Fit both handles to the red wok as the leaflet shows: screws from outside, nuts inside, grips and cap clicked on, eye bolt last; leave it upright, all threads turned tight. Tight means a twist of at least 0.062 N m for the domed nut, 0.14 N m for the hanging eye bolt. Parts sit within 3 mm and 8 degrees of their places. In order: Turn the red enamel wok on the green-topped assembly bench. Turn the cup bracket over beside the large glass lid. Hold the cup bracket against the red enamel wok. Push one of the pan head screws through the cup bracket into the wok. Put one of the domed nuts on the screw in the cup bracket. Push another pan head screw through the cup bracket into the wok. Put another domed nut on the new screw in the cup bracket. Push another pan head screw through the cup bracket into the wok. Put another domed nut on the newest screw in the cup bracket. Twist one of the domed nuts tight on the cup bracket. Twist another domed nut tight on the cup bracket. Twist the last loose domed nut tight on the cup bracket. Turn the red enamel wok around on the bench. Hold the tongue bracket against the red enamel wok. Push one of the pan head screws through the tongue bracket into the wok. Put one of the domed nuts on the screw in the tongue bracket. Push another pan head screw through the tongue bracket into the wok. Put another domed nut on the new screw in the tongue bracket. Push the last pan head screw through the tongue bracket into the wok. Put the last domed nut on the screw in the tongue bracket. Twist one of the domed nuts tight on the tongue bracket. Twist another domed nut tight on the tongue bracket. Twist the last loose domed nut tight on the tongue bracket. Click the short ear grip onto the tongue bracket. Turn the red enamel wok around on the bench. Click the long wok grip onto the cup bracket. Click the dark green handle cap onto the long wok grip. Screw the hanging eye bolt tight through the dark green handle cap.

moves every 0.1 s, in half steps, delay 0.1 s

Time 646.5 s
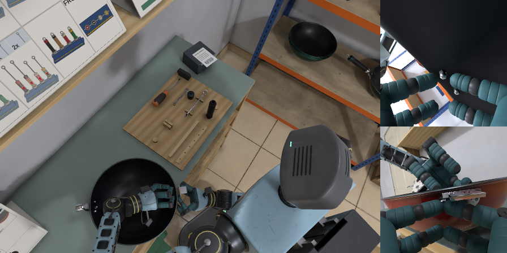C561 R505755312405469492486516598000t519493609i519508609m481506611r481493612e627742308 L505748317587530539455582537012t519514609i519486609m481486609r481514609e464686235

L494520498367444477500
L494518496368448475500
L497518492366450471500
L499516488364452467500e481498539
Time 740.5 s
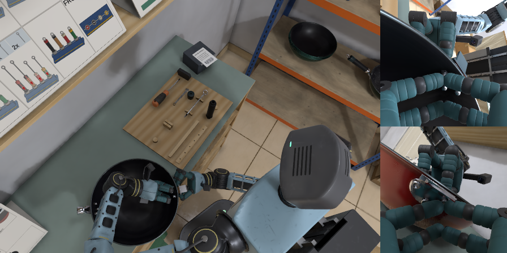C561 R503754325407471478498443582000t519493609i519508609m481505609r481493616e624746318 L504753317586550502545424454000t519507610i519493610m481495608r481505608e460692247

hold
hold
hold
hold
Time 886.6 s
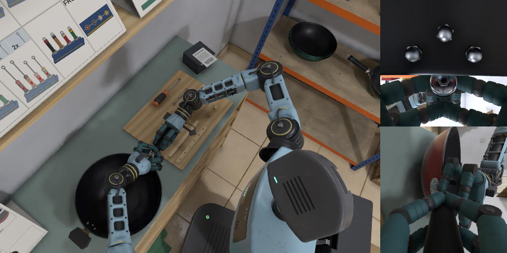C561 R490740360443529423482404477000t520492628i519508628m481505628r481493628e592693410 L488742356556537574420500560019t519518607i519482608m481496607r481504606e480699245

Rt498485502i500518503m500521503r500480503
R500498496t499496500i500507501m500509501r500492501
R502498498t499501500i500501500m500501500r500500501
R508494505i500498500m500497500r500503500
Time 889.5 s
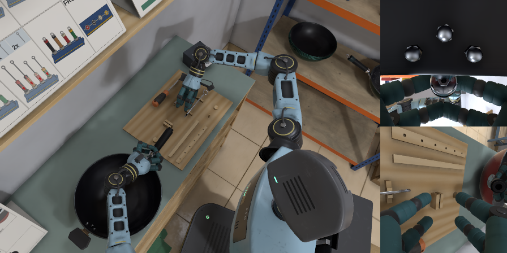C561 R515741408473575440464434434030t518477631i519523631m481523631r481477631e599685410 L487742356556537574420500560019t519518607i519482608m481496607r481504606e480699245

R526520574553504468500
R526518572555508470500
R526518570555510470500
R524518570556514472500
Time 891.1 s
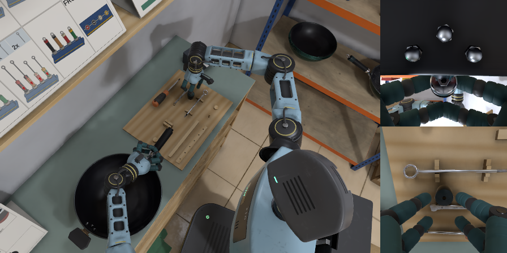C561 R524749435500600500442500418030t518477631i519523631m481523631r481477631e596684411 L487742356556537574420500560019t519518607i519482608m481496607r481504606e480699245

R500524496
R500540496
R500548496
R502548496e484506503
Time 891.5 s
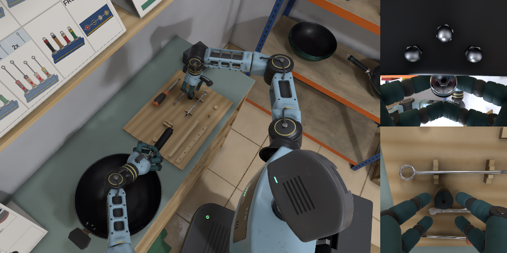C561 R523753435500600500442500418030t518477631i519523631m481523631r481477631e596685411 L487742356556537574420500560019t519518607i519482608m481496607r481504606e480699245

R502542496
R500532498
R500524496
hold
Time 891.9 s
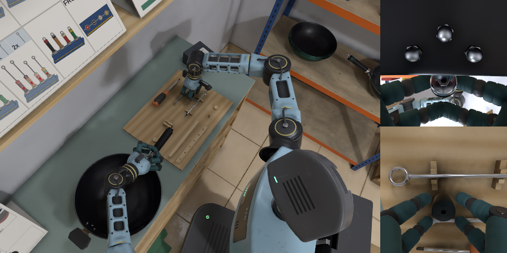C561 R523760434500600500442500418030t518477631i519523631m481523631r481477631e594686411 L487742356556537574420500560019t519518607i519482608m481496607r481504606e480699245

hold
R502500498
hold
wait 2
Rt500506500i500494500m500495500r500505500
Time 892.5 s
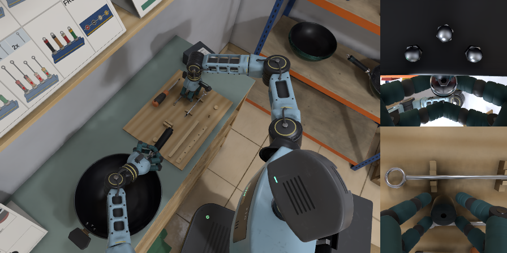C561 R523762434500600500442500418030t518477631i519523631m481523631r481477631e594686411 L487742356556537574420500560019t519518607i519482608m481496607r481504606e480699245

hold
Rt500506500i500494500m500495500r500506500
Rt500506500i500494500m500494500r500506500
Rt500506500i500494500m500495500r500505500
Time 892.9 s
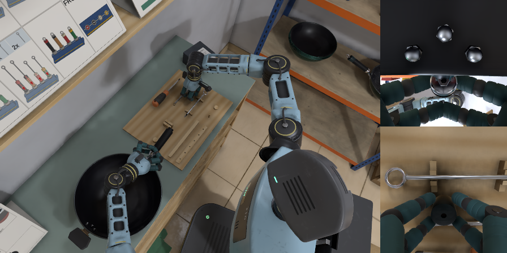C561 R523762435500600500442500418018t518483631i519517631m481519631r481482631e594686411 L487742356556537574420500560019t519518607i519482608m481496607r481504606e480699245

Rt500506500i500494500m500495500r500505500
Rt500506500i500494500m500495500r500506500
Rt500501500i500499500m500494500r500506500
Rt500507497i500490496m500490496r500509496
Rt500518490i500473484m500474485r500526485
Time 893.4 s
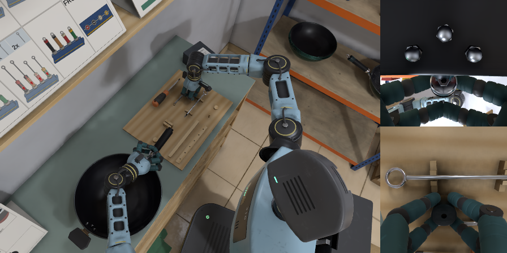C561 R523761435500600500442500418008t518488632i519513632m481514632r481487632e594686411 L487742356556537574420500560019t519518607i519482608m481496607r481504606e480699245

Rt500522487i500467478m500468479r500532479
Ri500468479m500470481r500529481
Rt499519490i500469481m500473484r500528483
hold
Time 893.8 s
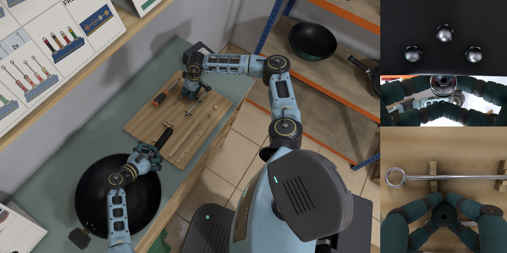C561 R523762435500600500442500418002t519492630i519510630m481510630r481490630e594686411 L487742356556537574420500560019t519518607i519482608m481496607r481504606e480699245

Rm500473483
Rt499517490i500472480m500471481r500530480
Rt499514492i500474483m500475484r500528482
hold
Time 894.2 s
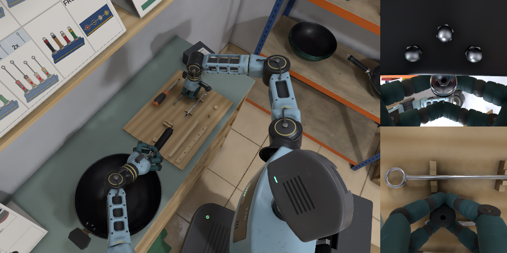C561 R523762435500600500442500418000t520496628i519507629m481507629r481491630e594686411 L487742356556537574420500560019t519518607i519482608m481496607r481504606e480699245

hold
hold
hold
hold
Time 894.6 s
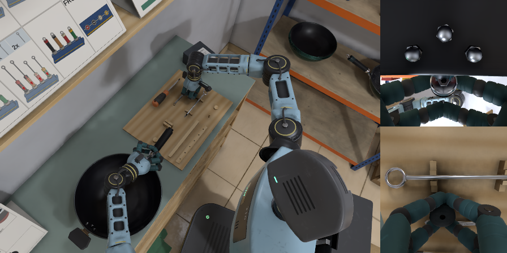C561 R523762435500600500442500418000t521497627i519506629m481507629r481490630e594686411 L487742356556537574420500560019t519518607i519482608m481496607r481504606e480699245

R500496496
R500494496
R500486496
R502478498
R502468498
R502456498
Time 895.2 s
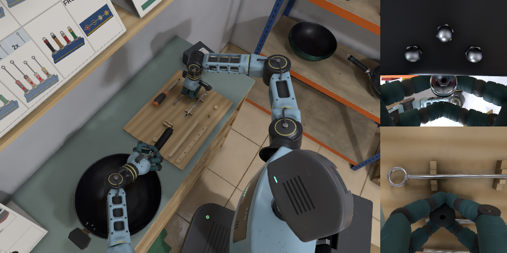C561 R523760434500600500442500418000t521497627i519506629m481507629r481490630e594686411 L487742356556537574420500560019t519518607i519482608m481496607r481504606e480699245

R500454496
R500456496
R500468496
hold
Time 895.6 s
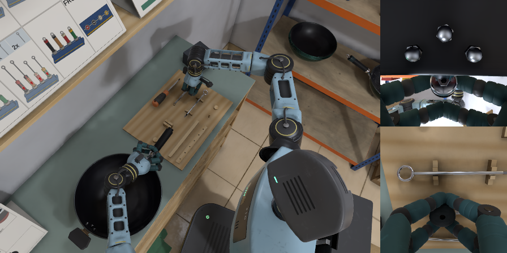C561 R523753434500600500442500418000t521497627i519506629m481507629r481490630e596684411 L487742356556537574420500560019t519518607i519482608m481496607r481504606e480699245

hold
hold
hold
R499492488492498501500
R498486478482496505500 Li500525473r500480477
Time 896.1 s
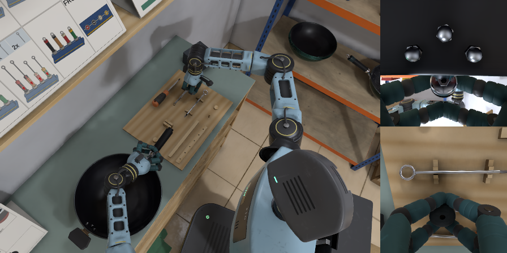C561 R523752434500600500442500418000t521497627i519506629m481507629r481490630e596684411 L487742356556537574420500560019t519518607i519482608m481496607r481504606e480699245

R493476461467490511500
R490470451457488517500
R489466441450486522500i500472481m500474482r500530480
R487464437446488524500t498516490i500469478m500470479r500533477
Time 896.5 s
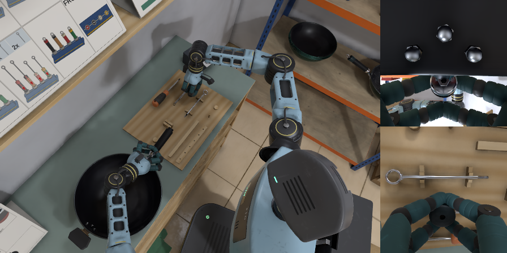C561 R522749430496599486446486417000t521497627i519506629m481507629r481491630e596684411 L487742356556537574420500560019t519518607i519482607m481496607r481504606e480699245

R487464435446490526500t498518488i500466474m500467475r500536473
R487462433446492528500t498519487i500465472m500466473r500537471
R487462433447496532500i500465471
R488464431447500532500
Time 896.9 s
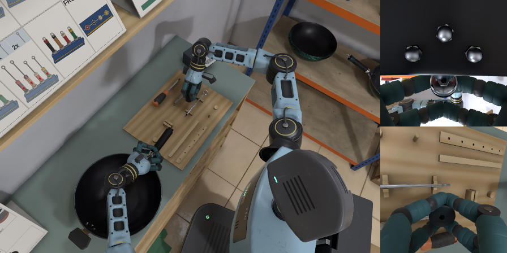C561 R520743418483587454456452424000t521499627i519506629m481505628r481491630e598684411 L487742356556537574420500560019t519518607i519482607m481496607r481504606e480699245

R488464431449504534500
R486464429449506534500
R488464429451512536500
R488462427453514536500
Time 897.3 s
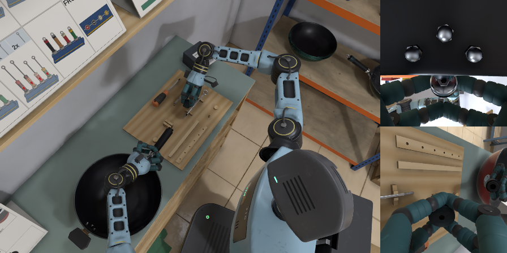C561 R517737406468567433466426442000t521500626i519506629m481505628r481490630e602683410 L487742356556537574420500560019t519518607i519482607m481496607r481504606e480699245

R488462427455520536500
R488464429457522535500
R489470437462522529500
R492476449470518522500
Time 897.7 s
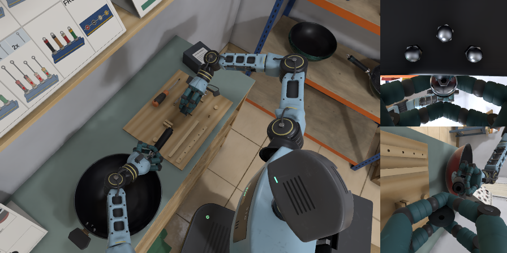C561 R515731396452545424476411462000t521501626i519505628m481505628r481490630e608681409 L487742356556537574420500560019t519518607i519482607m481496607r481504606e480699245

R497484468481512512500
hold
Rt497514491i500468476m500471477r500536474
Rt497509494i500475483m500477484r500529481
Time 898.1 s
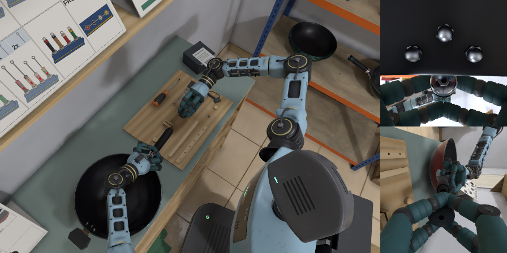C561 R513728390443530424482405476000t521501626i519505628m481505628r481490630e611680408 L487742356556537574420500560019t519518607i519482607m481496607r481504606e480699245

R502500496500500502500t497508495i500475484m500478485r500529482
hold
hold
hold
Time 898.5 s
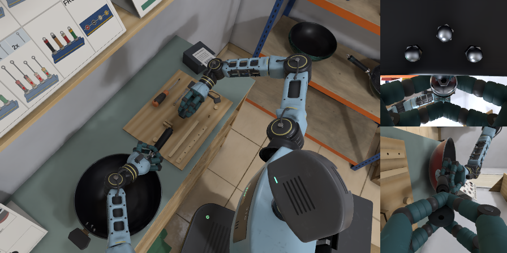C561 R513728390442529424482404477000t521500626i519505628m481505628r481489630e611680408 L487742356556537574420500560019t519518607i519482607m481496607r481504606e480699245

hold
R497500492
R491502485500502500500
R482504476
R477506468500504500500
R473508466
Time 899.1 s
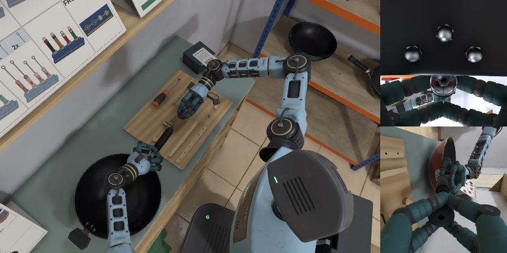C561 R512729389442529424482404477000t521500626i519505628m481505628r481489630e610680408 L487742356556537574420500560019t519518607i519482607m481496607r481504606e480699245

R471510466502500500500
R472510470500494498500
R476508474498488498500
R479504482496486496500
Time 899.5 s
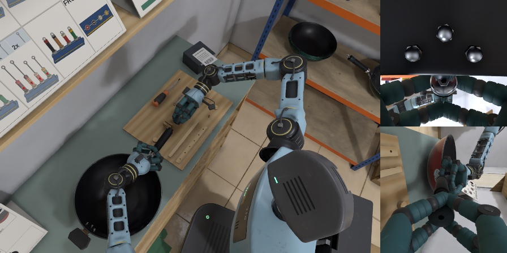C561 R508730384441529424482404477000t521500626i519505628m481505628r481489630e607682409 L487742356556537574420500560019t519518607i519482607m481496607r481504606e480699245

R485504489498488496500
R487502489498488496500
R491502489498490498500
R493502489
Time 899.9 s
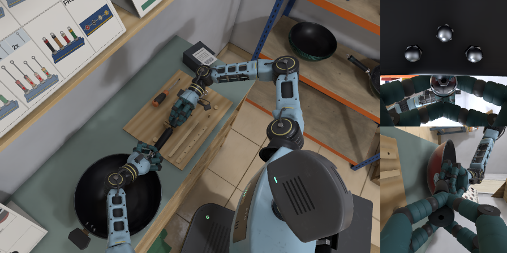C561 R505731382448529419482404477000t521500626i519505628m481505628r481489630e602685410 L487742356556537574420500560019t519518607i519482607m481496607r481504606e480699245

R495502490500496500500
hold
R497500492
R499500492
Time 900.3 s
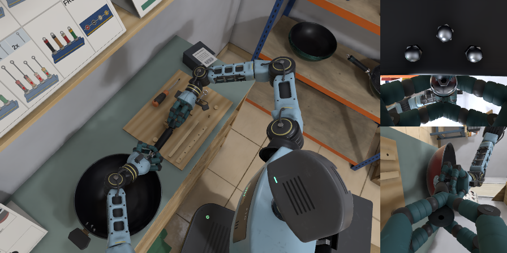C561 R503732380451529418482404477000t521500626i519505628m481505628r481489630e600687410 L487742356556537574420500560019t519518607i519482607m481496607r481504606e480699245

R501500492
R503500492
R505498492
R505498492
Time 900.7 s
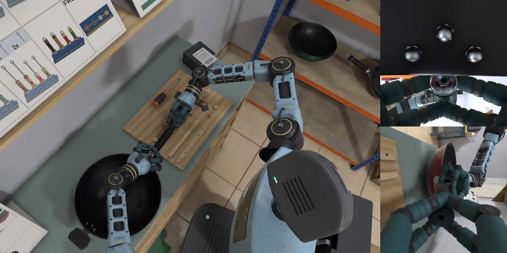C561 R503732380451529418482404477000t521500626i519505628m481505628r481489630e600687410 L487742356556537574420500560019t519518607i519482607m481496607r481504606e480699245

R505498492500502500500
R503498492502506502500
R503500492502512502500
R503500492504514504500
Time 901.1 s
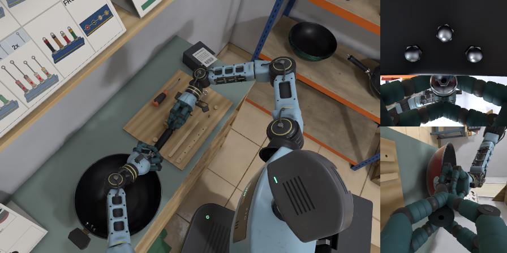C561 R504732379450529418482404477000t521500626i519505628m481505628r481489630e601687410 L487742356556537574420500560019t519518607i519482607m481496607r481504606e480699245

R503500492504516504500
R501500492504514504500
R500500494504512504500
R500498494502508502500
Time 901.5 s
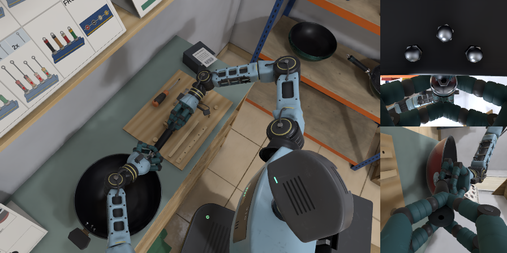C561 R503732378443529423482404477000t521500626i519505628m481505628r481489630e604685409 L487742356556537574420500560019t519518607i519482607m481496607r481504606e480699245

hold
hold
hold
R498500496
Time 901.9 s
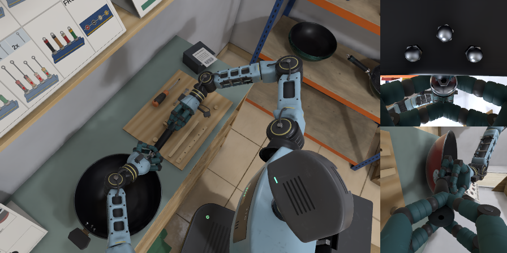C561 R503732378440529425482404477000t521500626i519505628m481505628r481489630e605684409 L487742356556537574420500560019t519518607i519482607m481496607r481504606e480699245

R498500494
R497500492
R495500490
R495502488t497510494i500474482m500476483r500531480
R493502485t497513491i500470478m500473479r500534476
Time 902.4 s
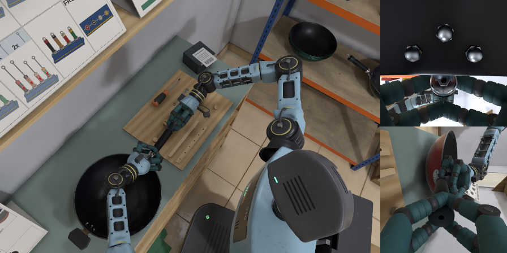C561 R503733377440529425482404477000t521500626i519505628m481505628r481489630e605684409 L487742356556537574420500560019t519518607i519482607m481496607r481504606e480699245

R493504485t497515490i500467475m500470476r500537472
R493504485t497516489i500466473m500468474r500539470
hold
hold
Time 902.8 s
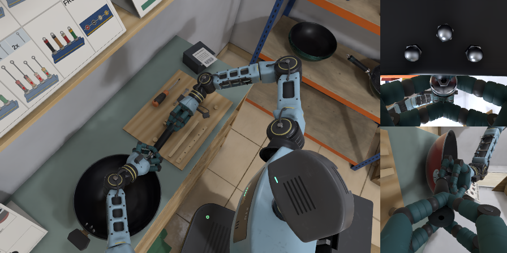C561 R502733377440529426482404477000t521501625i519505628m481505628r481490630e604684409 L487742356556538574420500560019t519518607i519482607m481496607r481504606e480699245

hold
R499500492
R502500496
R504498500
R508496503
R508496505
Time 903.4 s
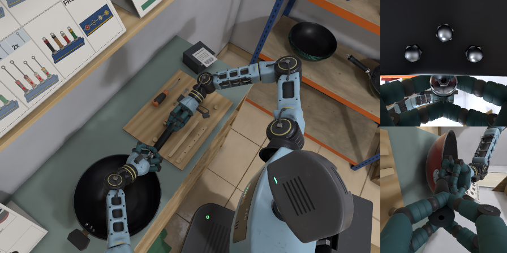C561 R502733377440529425482404477000t521501625i519505628m481505628r481490630e605684409 L487742355556537574420500560019t519518607i519482607m481496607r481504606e480699245

R509496507t497511493i500471480m500474481r500533478
R508496505t497509494i500474482m500477483r500530480
R508494505t497512492i500470478m500473480r500534476
Rt497515490i500467474m500470476r500537472
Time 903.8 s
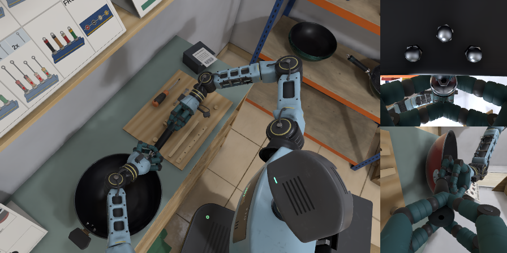C561 R503733378440529425482404477000t521501626i519505628m481505628r481489630e605684409 L487742356556537574420500560019t519518608i519482607m481496607r481504606e480699245

Rt497516489i500466472m500468474r500539470
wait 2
R502498498t498512491i500470476m500472478r500535474
R500500496t499499499i500486491m500489492r500519489
R500500494t499482504i500510501m500511501r500496499
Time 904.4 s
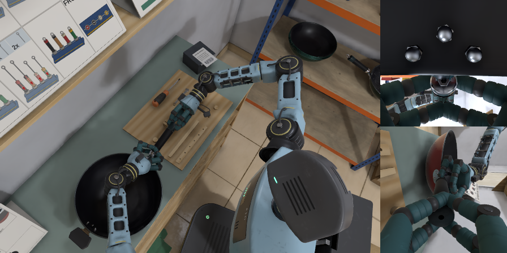C561 R503732378440529425482404477000t521501625i519505628m481504628r481490630e605684409 L487742356556537574420500560019t519518608i519482607m481496607r481504606e480699245

Rt497476506i500519503m500520503r500487501
Rt497474505i500522503m500522503r500486501
Rt497478504i500518503m500519503r500486502
Rt498490501i500507501m500507501r500493501
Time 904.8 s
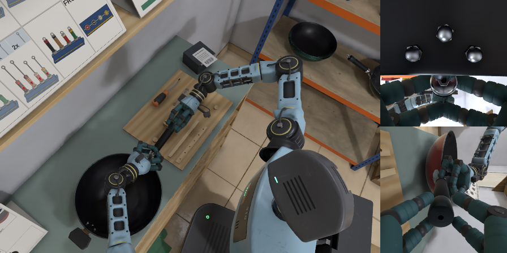C561 R503733378440529425482404477029t519477631i519522631m481522631r481478631e605684409 L487742356556537574420500560019t519518608i519482607m481496607r481504606e480699245

R500498498t500501500i500501500m500500501r500499500
Rt500505500i500498500m500497500r500502500
R502498498
R509494507i500498500
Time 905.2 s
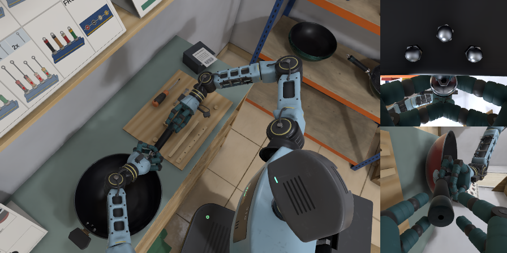C561 R503733378440529425482404477035t518474631i519525631m481525631r481475631e605684409 L487742356556537574420500560019t519518608i519482607m481496607r481504606e480699245

R519490518t500501500
R526486526
R526486528
R520488522
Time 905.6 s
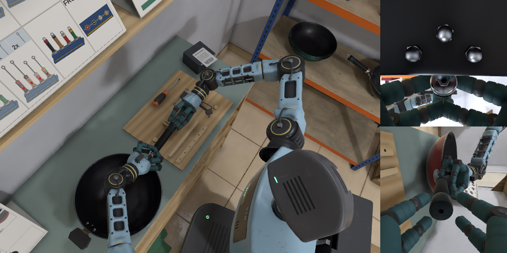C561 R506731381440529425482404477032t518476631i519524631m481524631r481476631e607683409 L487742356556537574420500560019t519518608i519482607m481496607r481504606e480699245

hold
hold
hold
hold
R505504506510492503500t500506500i500494500m500495500r500505500
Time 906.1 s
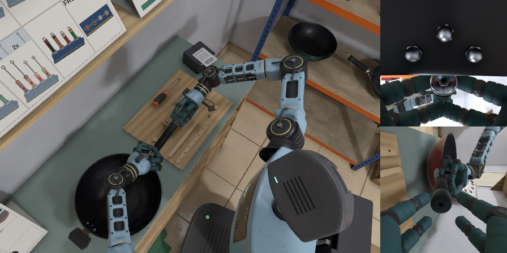C561 R508730383440529425482404477032t518476631i519524631m481524631r481476631e608681408 L487742356556537574420500560019t519518608i519482607m481496607r481504606e480699245

R511508517521484508500
R518514532539470513500t500506500m500495500r500505500
R523520542553458518500t500504499i500495499m500495499r500505499
R528522550561450519500t500511496i500484494m500484494r500516494
